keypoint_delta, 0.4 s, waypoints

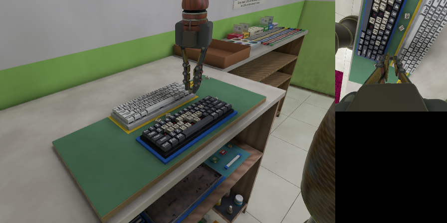R 65 272 569, 0 100 1, -92 0 39, 14. Camera 364, -2 54 84, 100 3 0

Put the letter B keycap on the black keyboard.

R493500403492500492509500503
